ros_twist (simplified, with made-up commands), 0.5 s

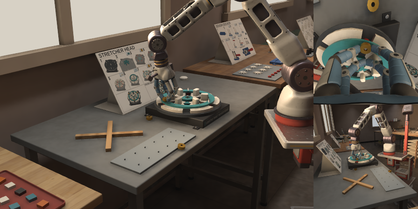R 830 -43 93, -17 -17 -97, 71 -70 0, 20, tips 18 -18 146, 18 18 146, -18 5 141, -18 -5 141. Base. Camera 771 1427 584, 7 -94 -34, -100 -7 -2

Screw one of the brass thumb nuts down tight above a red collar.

twist: {linear: {x: -0.002, y: 0.003, z: 0.002}, angular: {x: -0.03, y: 0.04, z: -0.14}}
gripper: {position: 0.006}
thumb: {thumb_x: 0.000, thumb_y: 0.000, thumb_z: 0.000}
index: {index_x: 0.000, index_y: 0.000, index_z: 0.000}
middle: {middle_x: 0.000, middle_y: 0.000, middle_z: 0.000}
ring: {ring_x: 0.000, ring_y: 0.000, ring_z: 0.000}
cmd_vel: {linear: {x: 0.000, y: 0.000}, angular: {z: 0.000}}
